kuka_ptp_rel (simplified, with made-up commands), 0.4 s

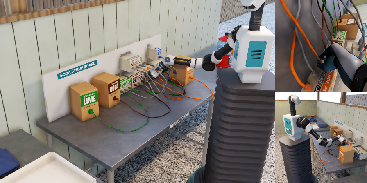R joints 26 27 65 42 -51 -91, 589 -461 61, 46 -47 -75, 55 82 -17, 3, tips 15 34 124, 16 59 126, 7 45 62, -10 43 56, -22 42 51. Torso joints 433. Base. Camera 506 1775 1053, 8 -89 -44, -100 -9 1

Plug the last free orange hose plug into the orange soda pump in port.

PTP_REL {A1 1.53, A2 -0.08, A3 -2.19, A4 0.42, A5 0.21, A6 -1.26}
GRIP(0.5)
